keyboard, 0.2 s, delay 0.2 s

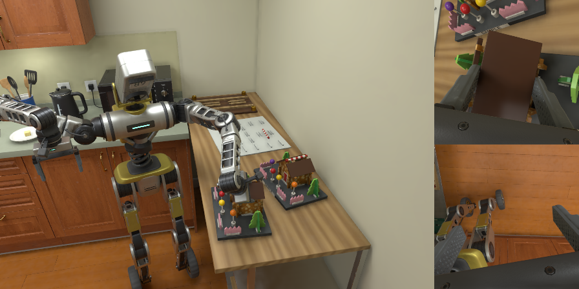R -561 613 874, 0 100 0, -91 0 -41, 110. L 102 766 932, 39 69 61, 9 63 -77, 65. Base. Camera 914, -2 51 86, 100 3 0

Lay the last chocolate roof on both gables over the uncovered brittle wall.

L> x4
